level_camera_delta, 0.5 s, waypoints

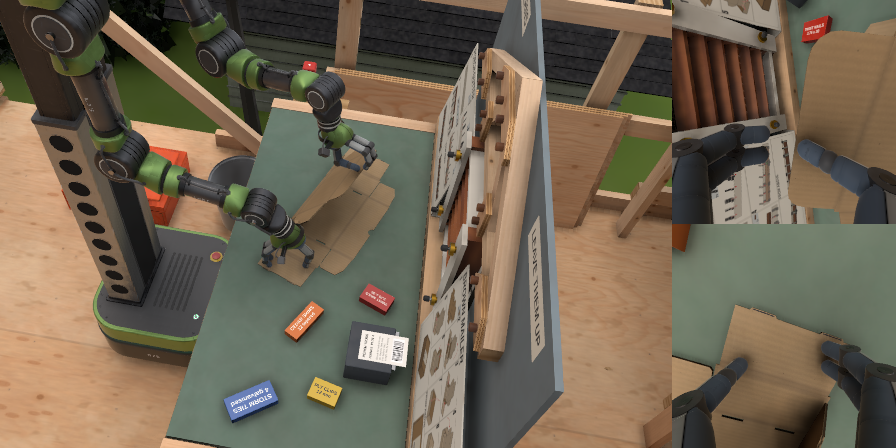R -39 1434 939, 0 100 0, -100 0 9, 80, tips 0 -49 146, 12 48 146, -12 48 146. L 151 1213 1087, 67 63 -38, -55 78 31, 26, tips 0 22 129, 12 -22 130, -12 -22 130. Base. Camera 1472, 5 80 60, 100 -6 0

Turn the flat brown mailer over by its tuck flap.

R498505500500499499503t500498499i500501500m500500500 L567569461501500501501t500500500i500500500m500500500 B500500500
